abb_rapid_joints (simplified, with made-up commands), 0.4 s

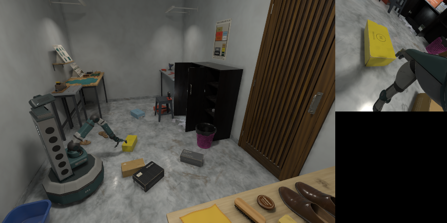R joints -1 45 114 -13 8, 597 29 178, -4 8 -100, 99 -9 -5, 96, tips 15 -33 108, 21 126 109, 4 129 109. Torso joints 7. Base. Camera -291 -1582 1460, 69 60 -41, 65 -76 0
MoveAbsJ [-1.0,44.7,113.6,-12.5,8.1], v10, fine, tool0;
g_MoveTo 96.0;
Set_thumb [15.1,-33.0,108.4];
Set_index [20.8,126.3,108.9];
Set_middle [3.9,128.6,108.7];
Set_torso [7.1];
Set_base [0.0,0.0,0.0];

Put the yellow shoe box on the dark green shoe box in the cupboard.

MoveAbsJ [-0.6,46.1,112.1,-13.1,25.4], v40, fine, tool0;
Set_thumb [15.1,-30.0,112.8];
Set_index [20.8,123.2,113.2];
Set_middle [3.9,123.9,114.0];
